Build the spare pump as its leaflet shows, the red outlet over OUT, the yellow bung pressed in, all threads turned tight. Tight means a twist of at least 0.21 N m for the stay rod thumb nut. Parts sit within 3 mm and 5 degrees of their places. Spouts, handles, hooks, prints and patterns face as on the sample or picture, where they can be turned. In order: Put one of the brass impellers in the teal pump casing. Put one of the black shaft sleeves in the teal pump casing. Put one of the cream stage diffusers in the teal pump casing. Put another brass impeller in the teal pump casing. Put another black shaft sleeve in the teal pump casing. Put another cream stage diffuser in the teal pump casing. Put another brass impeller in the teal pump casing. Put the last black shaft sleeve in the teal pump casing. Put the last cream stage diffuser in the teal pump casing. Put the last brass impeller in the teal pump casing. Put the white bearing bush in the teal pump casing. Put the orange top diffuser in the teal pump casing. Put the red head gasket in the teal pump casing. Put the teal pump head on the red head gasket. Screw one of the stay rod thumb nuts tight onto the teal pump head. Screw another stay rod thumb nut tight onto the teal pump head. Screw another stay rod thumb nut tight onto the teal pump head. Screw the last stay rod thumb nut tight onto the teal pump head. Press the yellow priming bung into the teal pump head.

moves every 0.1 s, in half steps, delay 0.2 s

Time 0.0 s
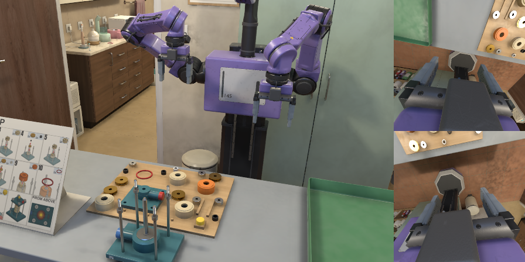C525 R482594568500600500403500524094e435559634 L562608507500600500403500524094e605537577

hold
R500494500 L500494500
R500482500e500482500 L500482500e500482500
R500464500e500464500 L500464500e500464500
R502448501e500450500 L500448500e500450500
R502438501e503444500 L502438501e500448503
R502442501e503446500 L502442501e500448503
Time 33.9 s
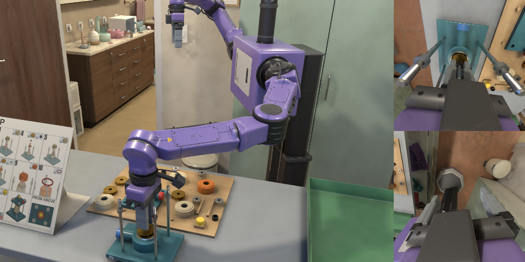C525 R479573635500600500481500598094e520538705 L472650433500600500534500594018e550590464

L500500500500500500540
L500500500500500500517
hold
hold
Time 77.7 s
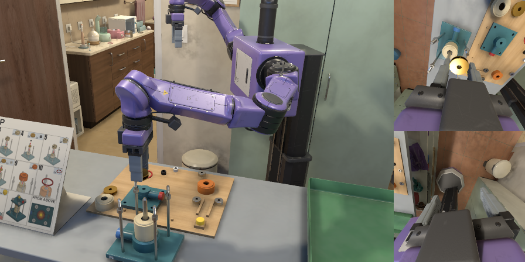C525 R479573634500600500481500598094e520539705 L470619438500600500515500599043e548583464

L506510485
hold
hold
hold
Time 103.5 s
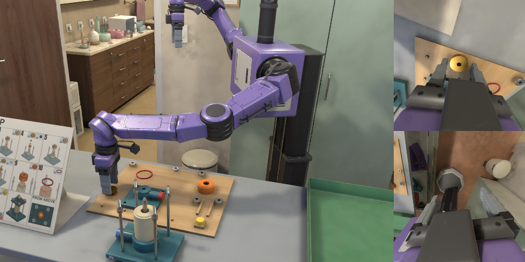C525 R479573635500600500481500598094e520539705 L434665495500600500510500599054e517601490

hold
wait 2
L500500500500500500483
hold
hold
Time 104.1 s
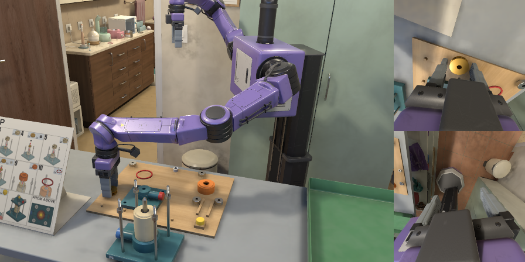C525 R479573635500600500481500598094e520539705 L434667495500600500510500599054e517603490

hold
L500484500
L500456500500500500493
L504424495500500500504
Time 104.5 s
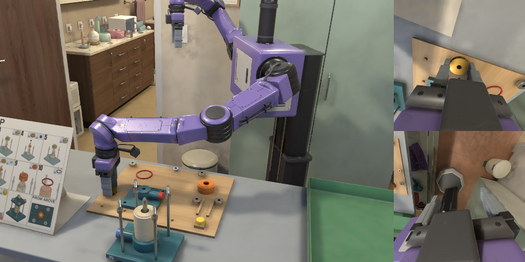C525 R479573635500600500481500598094e520539705 L434666495500600500510500599042e517602490

L511400485e513466472
L522394466502498501500e524466460
L534402446e534470453
L544414428500496500500
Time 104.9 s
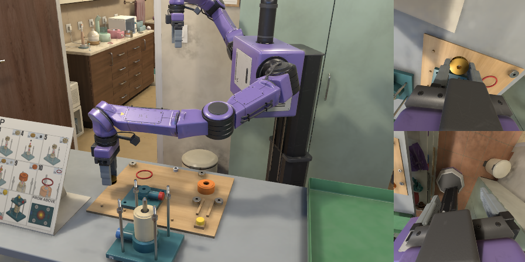C525 R479573635500600500481500598094e520539705 L436651492500600500510500599042e520597485

L550422420
L550422417
L552424417501498498500
L551424416e542474466
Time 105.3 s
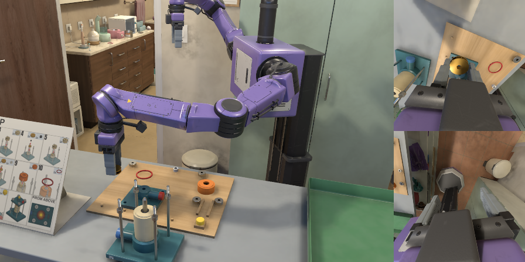C525 R479573635500600500481500598094e520539705 L444636479499600500508500600042e527591476

L552426417501496498500
L552432414
L555442409498496499500
L559458404
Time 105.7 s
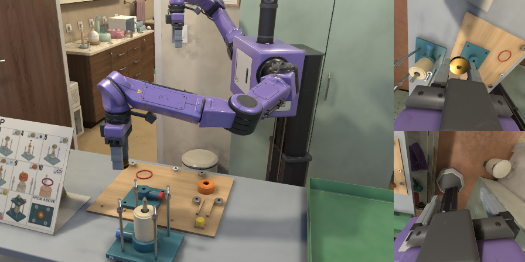C525 R479573635500600500481500598094e520539705 L453623464500600500507500600042e535586470

L562478400500496500500e546494477
L562494400
L560502400
L552510414498498499500
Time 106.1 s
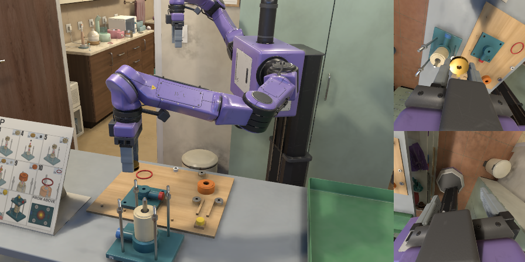C525 R479573635500600500481500598094e520539705 L464618447500600501505499600042e543583466

L539520435
L526522460
L512516479
L505506494
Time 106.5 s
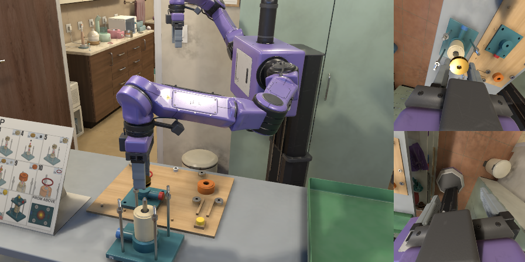C525 R479573635500600500481500598094e520539705 L472621434500600500504500600042e548584464

hold
hold
hold
hold
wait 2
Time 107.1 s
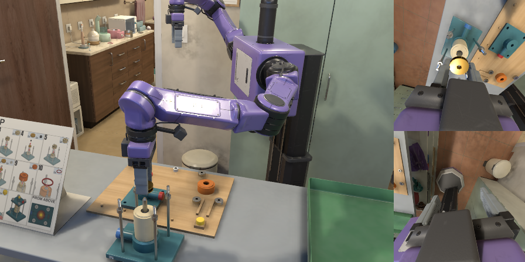C525 R479573635500600500481500598094e520539705 L472622433500600500504500600042e548584464

hold
L500514503
L500526503
L502534501500498500500e506516499
L501530498
L501524498
L500520500
